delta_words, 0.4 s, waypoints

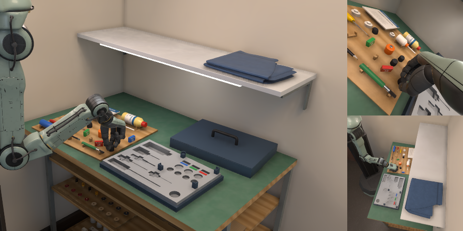R -218 787 1450, 0 100 0, 42 0 91, 17, tips 20 37 148, 30 74 150, 8 73 149, -13 48 76. Base. Camera 1625, 3 40 92, 100 -6 0

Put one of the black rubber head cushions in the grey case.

R right 11 up 41 near 6 cw 1 tipleft 1 close 15t501509498i499494499m500495499r500500495 B500500500
